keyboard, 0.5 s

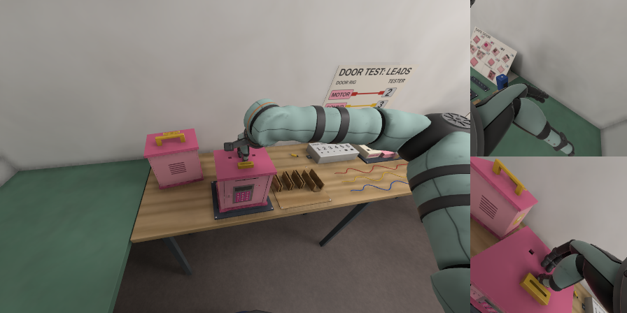R 36 329 368, 0 100 0, -19 0 98, 11, tips 12 28 104, 20 52 105, 5 52 105. L -482 118 113, -58 50 64, 55 -33 77, 81, tips 13 10 103, 18 -89 104, 3 -89 105. Base. Head -10 32. Camera 528, 2 66 75, 100 -3 0

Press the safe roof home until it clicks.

R> d1 r20 w2 z5 thumb 1 -1 1 L> d1 w1
